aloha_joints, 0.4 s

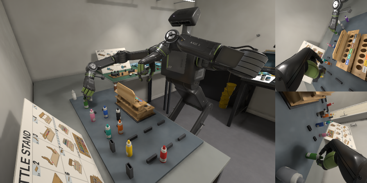R joints 82 38 -88 55 124 -47 -102, 687 -226 881, 58 0 -82, 0 100 0, 6, tips 15 31 124, 16 60 125, 6 44 66, -10 41 58, -21 40 53. L joints 103 47 -78 120 73 -76 38, 467 112 1064, 19 9 -98, -81 57 -11, 7, tips 15 -30 123, 16 -62 124, 6 -44 73, -10 -40 65, -21 -39 59. Torso joints 359. Base. Camera 850 588 1283, -53 -74 -42, -81 59 -1
[1.790, 0.822, -1.357, 2.096, 1.282, -1.329, 0.662, 0.08, 0.015, -0.030, 0.123, 0.016, -0.062, 0.124, 0.006, -0.044, 0.073, -0.010, -0.040, 0.065, -0.021, -0.039, 0.059, 1.438, 0.658, -1.540, 0.955, 2.158, -0.825, -1.775, 0.06, 0.015, 0.031, 0.124, 0.016, 0.060, 0.125, 0.006, 0.044, 0.066, -0.010, 0.041, 0.058, -0.021, 0.040, 0.053, 0.359, 0.000, 0.000, 0.000]

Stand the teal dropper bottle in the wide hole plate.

[1.767, 0.817, -1.368, 2.066, 1.260, -1.296, 0.610, 0.13, 0.015, -0.027, 0.125, 0.015, -0.066, 0.126, 0.006, -0.043, 0.075, -0.010, -0.040, 0.066, -0.021, -0.039, 0.060, 1.458, 0.672, -1.543, 0.985, 2.145, -0.830, -1.744, 0.00, 0.016, 0.042, 0.121, 0.017, 0.051, 0.123, 0.007, 0.045, 0.063, -0.011, 0.042, 0.056, -0.021, 0.041, 0.052, 0.359, 0.000, 0.000, 0.000]
